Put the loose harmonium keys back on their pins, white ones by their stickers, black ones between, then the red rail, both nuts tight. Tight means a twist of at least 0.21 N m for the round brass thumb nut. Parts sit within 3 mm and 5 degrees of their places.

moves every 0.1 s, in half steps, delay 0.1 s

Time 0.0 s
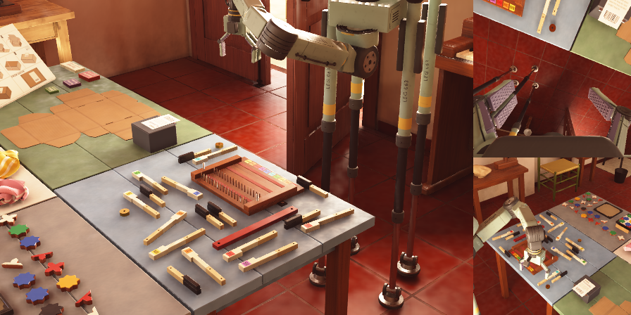C527 R498679803500600500415500552120e526638719

hold
B505501500
B516503500
B532507500
B547510500
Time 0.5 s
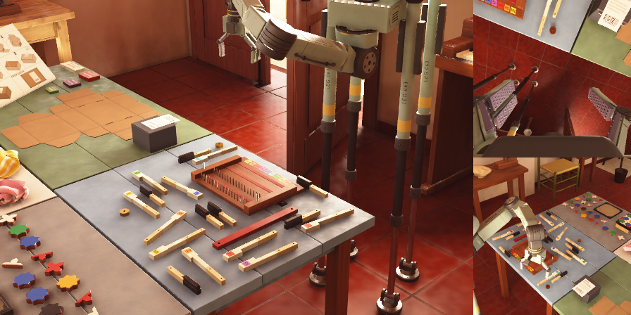C527 R497679801500600500415500552120e525638717

B554511500
B556511501
B551511501
B542509500
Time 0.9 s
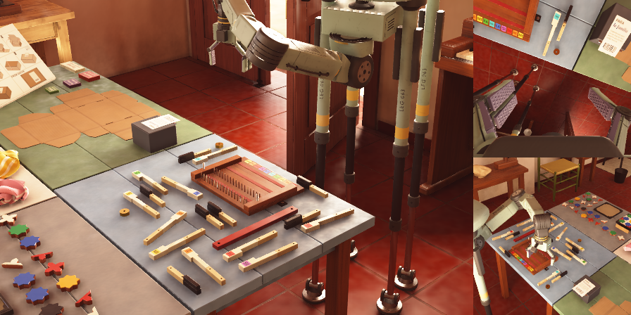C527 R489679778500600500415500552120e518638697

B528506500
hold
hold
hold
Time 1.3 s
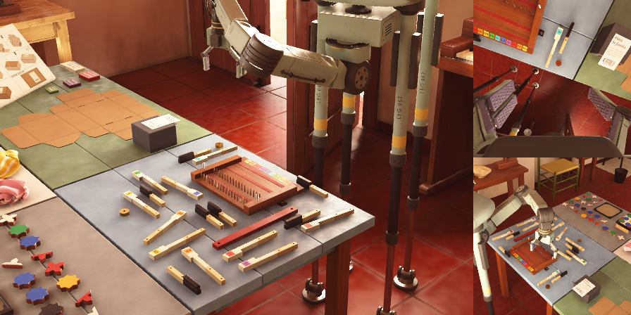C527 R485679768500600500415500552120e514638684

hold
hold
hold
R500500500500500500460
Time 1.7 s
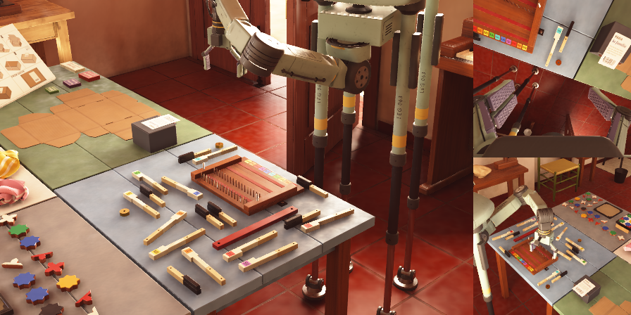C527 R486679769500600500415500552120e514638685

R501500496500496500460
R504500487500490500460
R512500466500476500460
R519500441500460500460
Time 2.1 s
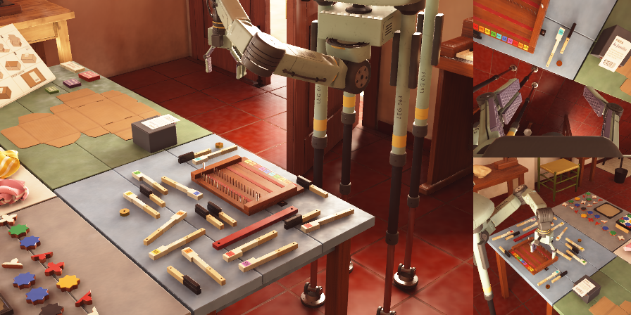C527 R486679767500600500412500548103e515638684

R526500416500444500460
R532500399500432500460
R535500391500428500460
R538500383500428498460
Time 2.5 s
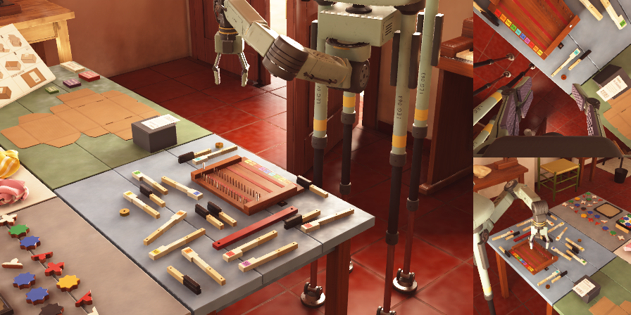C527 R492679749499600500400499508067e529636672

R545498376500428498462
R551500373500428498500
R557508370498426498500
R562516367498426498500
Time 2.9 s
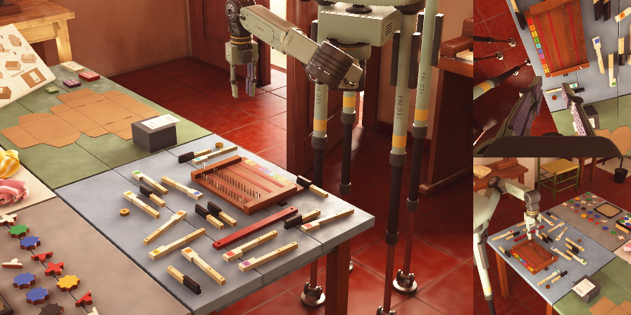C527 R501679724499600501409500458031e555637657

R572532364498426498500
R579544369500428498500
R585554373500428498500
R590558378498428500500e671522533
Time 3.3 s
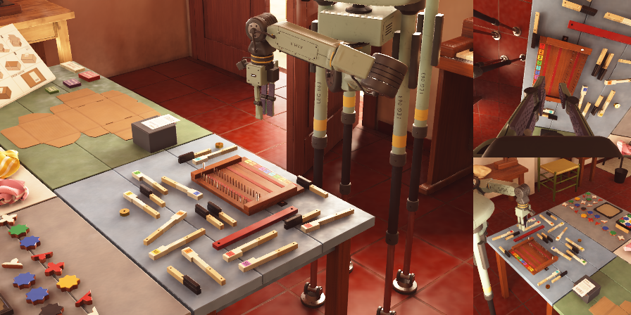C527 R517686697500600501443501418024e589644652

R593558388498428500500e660510553
R596556396498428498500e640516559
R595558402500428498500
R591560406500428498500
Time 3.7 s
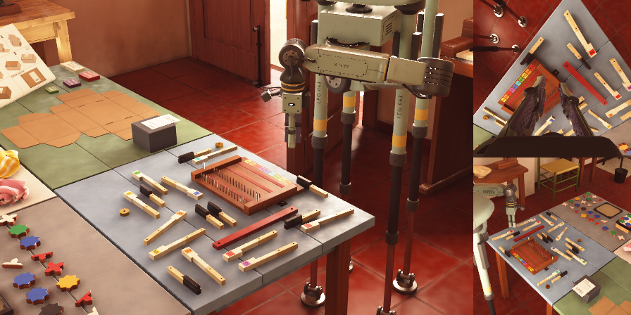C527 R536698674500600501492501400024e622649661

R585558417498430498500
R579558424498434498500
R561552442498448500500
R540544461498464500500
